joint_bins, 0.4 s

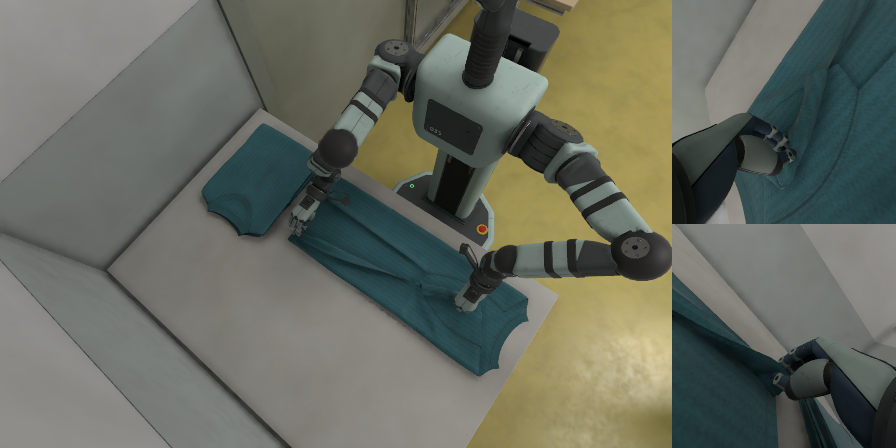R joints 103 -13 -26 119 -38 84 -8, 509 -240 30, 56 2 -83, 83 -1 56, 0, tips 14 38 102, 18 51 106, 3 50 105, -11 45 103. L joints 123 53 31 132 43 27 -26, 385 256 31, -23 1 -97, -97 1 23, 0, tips 13 -39 102, 16 -50 105, 4 -48 104, -10 -45 102. Torso joints 717. Base. Camera 691 206 1154, -22 -31 -93, -62 78 -11

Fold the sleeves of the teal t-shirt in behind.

127 127 126 127 127 128 130 0 128 128 128 128 128 128 128 128 128 128 128 128 127 126 129 126 127 127 128 0 128 128 128 128 128 128 128 128 128 128 128 128 128 128 128 128
